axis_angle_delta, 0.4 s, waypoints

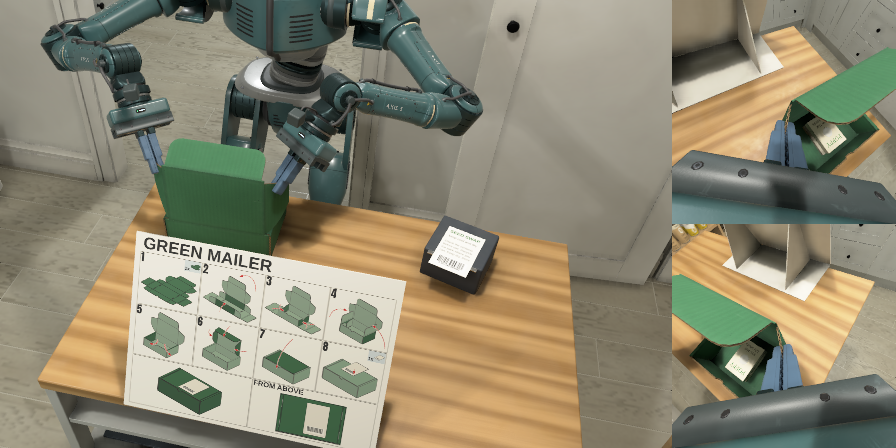R 548 -119 1054, 52 45 -72, 68 -73 3, 2. L 545 120 1055, 52 -43 -73, -67 -74 -4, 2. Base. Camera 1468 366 1895, -71 -10 -70, -19 98 5

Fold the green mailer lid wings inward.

right position: -1.9 2.2 -0.5; rotation: 0.09 -0.13 -0.99 39.0; gripper: 0.0
left position: -1.8 -2.1 -0.5; rotation: -0.09 -0.16 0.98 39.5; gripper: 0.0
base: 0.0 0.0 0.0
